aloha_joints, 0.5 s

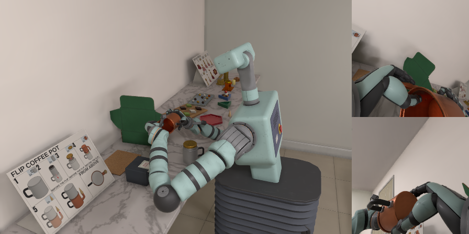R joints 24 20 -22 121 136 -23 -40, 430 3 244, 1 100 9, 61 -8 79, 79, tips 13 -8 104, 18 86 105, 3 81 105. L joints 45 60 -27 130 66 -39 115, 487 61 242, -2 -98 -20, -100 1 8, 27, tips 13 -18 104, 19 -56 105, 3 -61 106. Torso joints 173. Base. Camera -120 1182 832, 38 -83 -40, -91 -40 -3
[0.779, 1.048, -0.463, 2.261, 1.153, -0.677, 2.010, 0.34, 0.013, -0.018, 0.104, 0.019, -0.056, 0.105, 0.003, -0.061, 0.106, 0.417, 0.354, -0.381, 2.107, 2.370, -0.398, -0.691, 0.98, 0.013, -0.008, 0.104, 0.018, 0.086, 0.105, 0.003, 0.081, 0.105, 0.173, 0.000, 0.000, 0.000]

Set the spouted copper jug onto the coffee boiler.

[0.780, 1.048, -0.462, 2.262, 1.155, -0.678, 2.014, 0.15, 0.019, -0.044, 0.095, 0.017, -0.043, 0.101, 0.004, -0.048, 0.101, 0.417, 0.354, -0.381, 2.107, 2.370, -0.398, -0.692, 0.63, 0.013, 0.016, 0.107, 0.017, 0.073, 0.108, 0.003, 0.073, 0.105, 0.173, 0.000, 0.000, 0.000]
